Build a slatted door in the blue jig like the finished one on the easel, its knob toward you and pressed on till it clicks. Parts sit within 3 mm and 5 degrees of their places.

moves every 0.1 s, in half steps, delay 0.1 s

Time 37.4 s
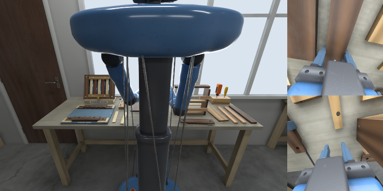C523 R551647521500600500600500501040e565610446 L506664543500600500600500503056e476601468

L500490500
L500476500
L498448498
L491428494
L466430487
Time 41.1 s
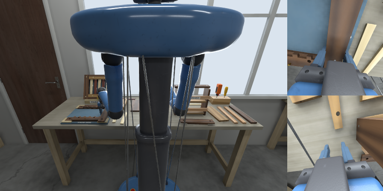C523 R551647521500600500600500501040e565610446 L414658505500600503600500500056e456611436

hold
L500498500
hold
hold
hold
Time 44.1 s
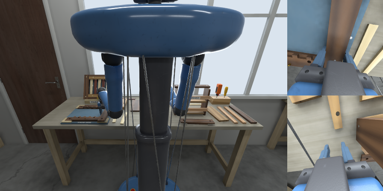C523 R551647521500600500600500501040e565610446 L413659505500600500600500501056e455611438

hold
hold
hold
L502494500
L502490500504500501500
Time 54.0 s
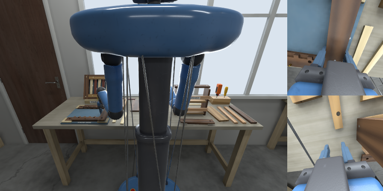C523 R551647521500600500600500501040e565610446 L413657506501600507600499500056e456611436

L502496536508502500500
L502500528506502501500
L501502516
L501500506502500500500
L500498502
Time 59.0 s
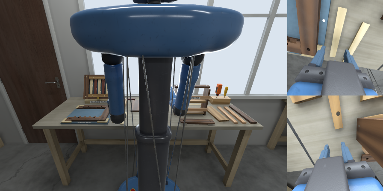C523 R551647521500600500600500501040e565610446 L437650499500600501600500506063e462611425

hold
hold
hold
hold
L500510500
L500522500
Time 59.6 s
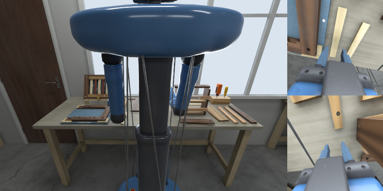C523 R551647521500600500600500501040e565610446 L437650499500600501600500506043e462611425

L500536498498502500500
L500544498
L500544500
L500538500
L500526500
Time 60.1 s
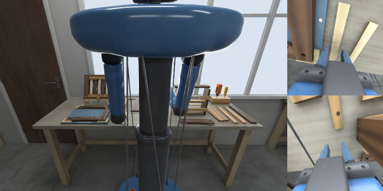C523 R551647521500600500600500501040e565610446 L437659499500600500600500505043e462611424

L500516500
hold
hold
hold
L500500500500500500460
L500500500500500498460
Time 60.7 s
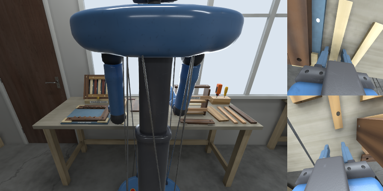C523 R551647521500600500600500501040e565610446 L437664499500600500600500505043e462611423

L500498500500500500460
L500498500500500500500
hold
L500500500500500500467
hold
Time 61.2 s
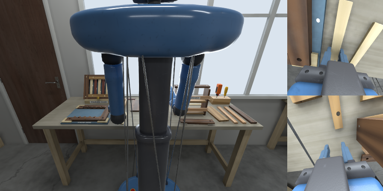C523 R551647521500600500600500501040e565610446 L437663499500600500600500505027e462611423

hold
L500494500
L500486500
L498464500
L494436501
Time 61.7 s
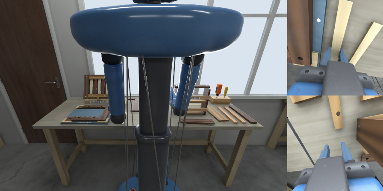C523 R551647521500600500600500501040e565610446 L437661499500600500600500505027e462611423

L475428507500500502500
L446440518501502506500
L418462528501502512500
L393484535501504514500
L383498537501504516500
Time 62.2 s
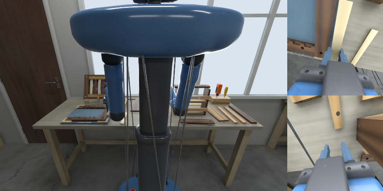C523 R551647521500600500600500501040e565610446 L423647503494600501600506503027e459612432

L385506537503504516500
L408516530503504514500
L439528519502502510500
L468530511
L489524504501500504500
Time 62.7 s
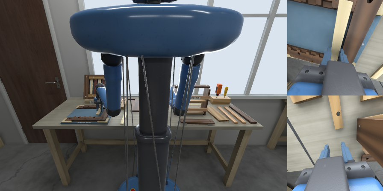C523 R550647521500600500600500501040e565610446 L399651511484599502599516501027e451610443

L498516502
hold
hold
hold
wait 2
L500502500
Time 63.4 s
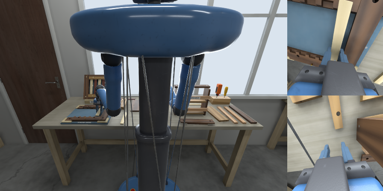C523 R551647521500600500600500501040e565610446 L398654511483598502598517501027e451610444

L500506500
L502506498498500500500
L501506496
hold
L500502498498500498500
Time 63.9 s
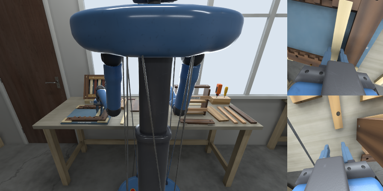C523 R551647521500600500600500501040e565610446 L398655511483598501598517500027e451610443

L500502500496500499500
L502502500496500499500
L502504500499500494500
L500504500501500484500
L500506500500500480500
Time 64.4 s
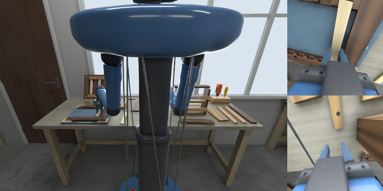C523 R551647521500600500600500501040e565610446 L399656511485599499599515500027e450610445

L498508500500500480500
L498508500501500484500
L500502500500500492500
L500500500
hold
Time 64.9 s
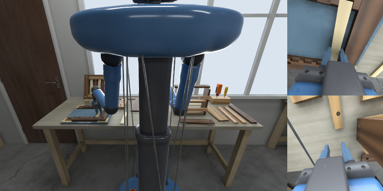C523 R551647521500600500600500501040e565610446 L398658511501600499600499500027e446609448

hold
L500500500500500500510
L500500500500500500506
hold
hold
hold
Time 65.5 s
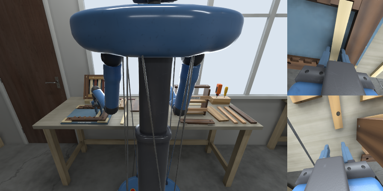C523 R551647521500600500600500501040e565610446 L398658511500600500600500500037e446609448

hold
L500496500
L500488500
L505474497
L519456494
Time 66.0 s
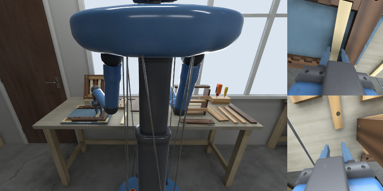C523 R551647521500600500600500501040e565610446 L398656511500600499600500500033e446608448

L540450487
L571462479500502500500
L598478469
L613488466502504502500
L617494465504504501500
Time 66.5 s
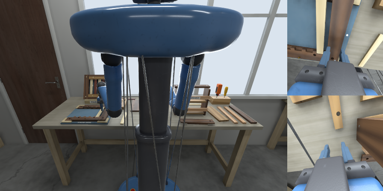C523 R551647521500600500600500501040e565610446 L416647506500600500600500499033e453611441

L617496465
L617496463502502498500
L615498463502504498500
L602502468500504498500
L577512475495502497500
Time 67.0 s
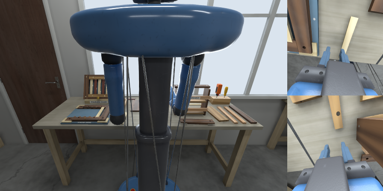C523 R551647521500600500600500501040e565610446 L448645496499600502600501495033e462611422

L550518485
L523518493
L506514499
L500508500
hold
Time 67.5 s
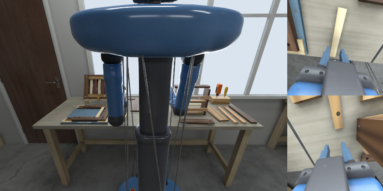C523 R551647521500600500600500501040e565610446 L457649494500600500600500495033e461611416

hold
L500510500500500500510
L500524500
L500538498
L500546498
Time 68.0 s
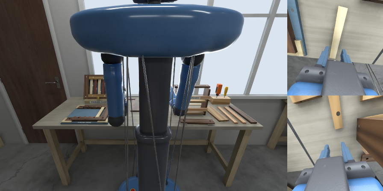C523 R551647521500600500600500501040e565610446 L457653494500600500600500495043e461611416

L500544498
L500536500
L500526500
L500516500
hold
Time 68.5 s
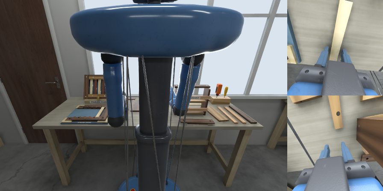C523 R551647521500600500600500501040e565610446 L457663493500600500600500495043e461610414

hold
hold
L500500500498500500460
L500500500498500500460
L500500500500500500460
L500498500502500500460
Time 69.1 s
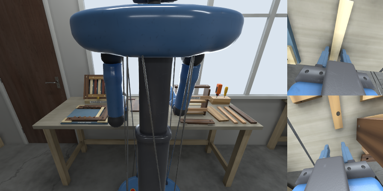C523 R551647521500600500600500501040e565610446 L457664494500600499600500495033e461610414

hold
hold
L500494500
L500484500
L498464500
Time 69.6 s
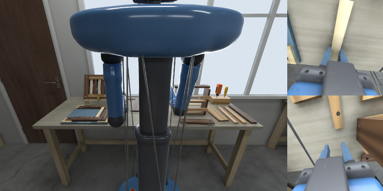C523 R551647521500600500600500501040e565610446 L457662494500600500600500495027e461610414

L494436501
L475428505498500502500
L446440514499500504500
L416464520501498506500
L393484525502498508500
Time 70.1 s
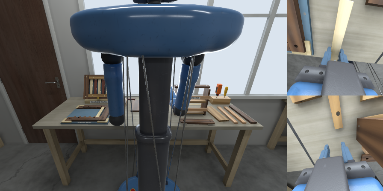C523 R551647521500600500600500501040e565610446 L451648495499600500600501495027e462611419

L379496528500498508500
L375500529500498508500
L373502529502498510500
L373500529502498510500
L375500529502496510500
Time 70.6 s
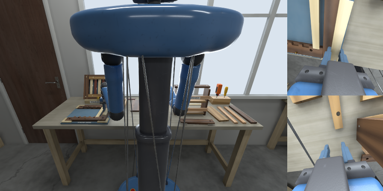C523 R551647521500600500600500501040e565610446 L415647503492600501600508497027e458611433

L375500529502496510500
L377502528502498510500
L383506527502498510500
L405516522502498508500
L436528516501500506500
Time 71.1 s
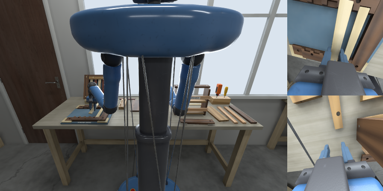C523 R551647521500600500600500501040e565610446 L383647509485599502599515500027e444608448

L463530510501500504500
L486524503
L498514500
hold
hold
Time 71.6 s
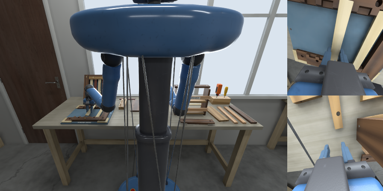C523 R551647521500600500600500501040e565610446 L376653511483599502599517500027e440606451

hold
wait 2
L500502500
L500506502
L500508500
L500506498
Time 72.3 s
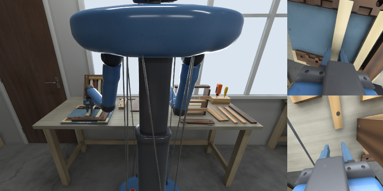C523 R551647521500600500600500501040e565610446 L376654511483599502599517500027e440606452

L499504496
L500504498496500501500
hold
L502502502498500498500
L504502501499500494500
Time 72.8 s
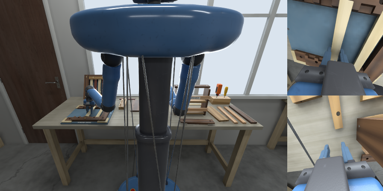C523 R551647521500600500600500501040e565610446 L376656511483599500599517500027e440606452

L502504500499500486500
L500508500500500480500
L498510500499500478500
L500506500501500484500
L500502500500500492500
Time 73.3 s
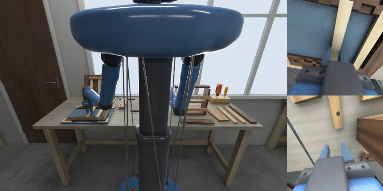C523 R551647521500600500600500501040e565610446 L376658511498600500600502500027e435604455

hold
hold
L500498500500500500510
L500500500500500500506
hold
L500500498
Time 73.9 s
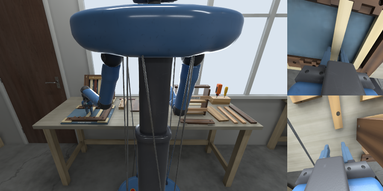C523 R551647521500600500600500501040e565610446 L376658511500600500600500500036e433603456

R499500494 L500494498
R496498480 L500486500
R491498459 L506474499
R487500431502500500500 L520458496
R484500414 L543452491
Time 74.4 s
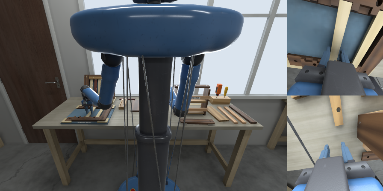C523 R550647517500600500600500501040e566611442 L376655511500600500600500500033e433603455

R482498406 L574464484
R484498414 L600482481
R489500437 L614494480
R492500465 L618498479
R497500486 L620500478
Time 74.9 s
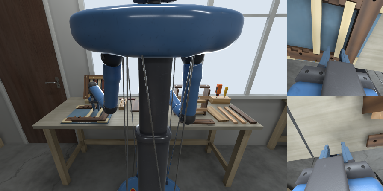C523 R546646495500600502600500501040e571611422 L398647507500600500600500500033e446609447

L620500478500500500500
L620500478502500500500
L620500476
L620500476
L620500478
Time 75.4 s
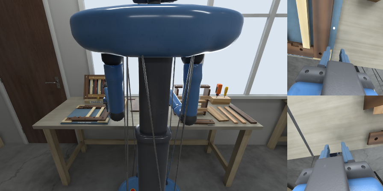C523 R545646493500600501600500501040e572611421 L430647502499600501600501500033e460612430

L616500479
L600500481
L571500487
L541500493
L518502498
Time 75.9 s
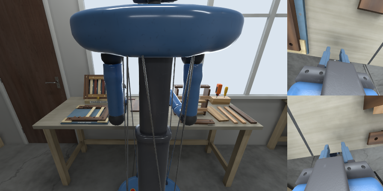C523 R545646493500600501600500501040e572611421 L458646497499600501600501500033e461611420

L506502499
hold
hold
hold
B500497499
B499492498
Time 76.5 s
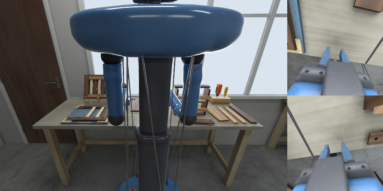C523 R545646493500600501600500501040e572611421 L460647496500600501600500500033e460611419

B498486497
R504500499 B497482497
B497478496
B496474495
B495469494
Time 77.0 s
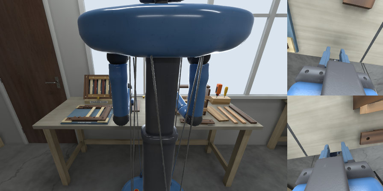C523 R555646491500600501600500499040e580611419 L471647496500600501600500498033e468611419

B494466493
L502498500 B494462492
B494459492
B494456491
B493453490
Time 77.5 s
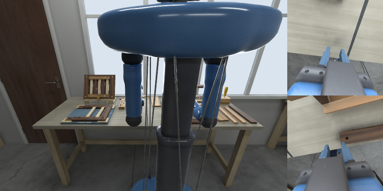C523 R578646487500600501600500497040e599611414 L494647494500600501600500496033e488611417

B492450490
B492448490
B492447489
B491445489
B491444489
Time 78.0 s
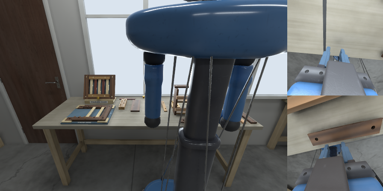C523 R606646481500600501600500493040e627611407 L522647491500600501600500492033e516611414

B491443489
B491443488
B491444488
B491444489
B492445489
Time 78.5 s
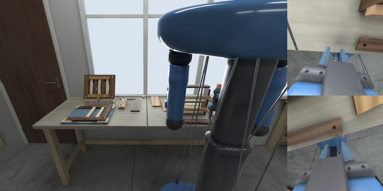C523 R644647470500600501599500488040e658611396 L560647485500600501599500487033e547611409

B492446489
B492448490
B492450490
B493452490
B493455491
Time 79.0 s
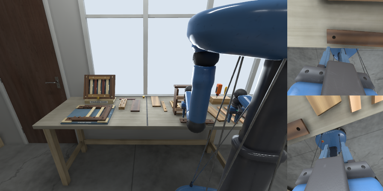C523 R675647461500600501599500484040e686611386 L592647478500600501599501483033e576611403

B493458492
B494461492
B495465493
B495469494
B496473494
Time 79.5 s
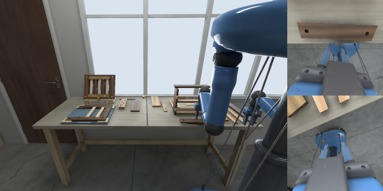C523 R698647452500600501598500481040e708611377 L616647472500600501598501480033e599611397

B497477495
B497481496
B498486498
B499491498
B499496499
